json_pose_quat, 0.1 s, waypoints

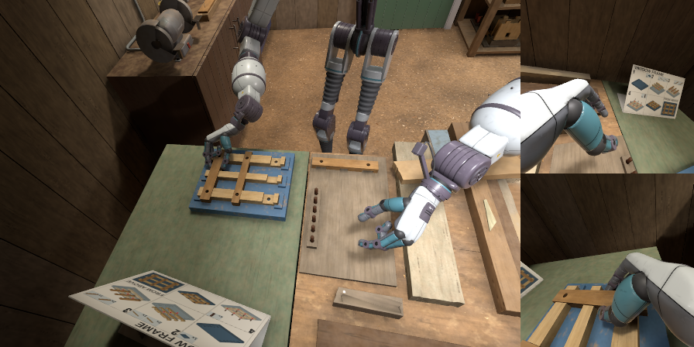R 714 -250 56, 70 29 -66, 38 -93 -1, 18, tips 22 31 153, 23 83 155, 9 55 78. L 782 348 222, 28 -68 -67, -92 -39 2, 28, tips 22 -24 153, 22 -92 155, 9 -55 93. Camera 1134 376 892, -44 -42 -79, -55 82 -13
{"right": {"position": [0.714, -0.250, 0.056], "rotation": [0.083, -0.894, -0.173, -0.405], "gripper": 0.018, "thumb": [0.022, 0.031, 0.153], "index": [0.023, 0.083, 0.155], "middle": [0.009, 0.055, 0.078]}, "left": {"position": [0.782, 0.348, 0.222], "rotation": [0.230, 0.764, -0.503, 0.331], "gripper": 0.028, "thumb": [0.022, -0.024, 0.153], "index": [0.022, -0.092, 0.155], "middle": [0.009, -0.055, 0.093]}}

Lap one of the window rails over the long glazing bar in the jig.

{"right": {"position": [0.714, -0.250, 0.053], "rotation": [0.086, -0.894, -0.171, -0.405], "gripper": 0.004, "thumb": [0.022, 0.033, 0.152], "index": [0.023, 0.082, 0.154], "middle": [0.009, 0.055, 0.079]}, "left": {"position": [0.783, 0.349, 0.222], "rotation": [0.231, 0.767, -0.501, 0.329], "gripper": 0.029}}
